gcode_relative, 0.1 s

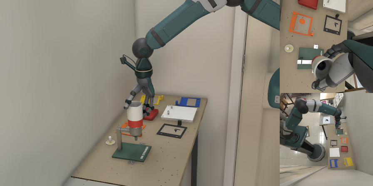R 571 360 189, 24 55 -80, -32 -73 -60, 73, tips 15 1 124, 24 89 126, 7 90 125. Camera -66 1324 743, 50 -78 -39, -85 -52 -4

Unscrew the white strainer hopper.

G91 G1 X0.2 Y-0.3 Z-0.3 A0.1 B-0.1 C3.0 S57.1
M100 (index) -0.2 -1.7 0.0
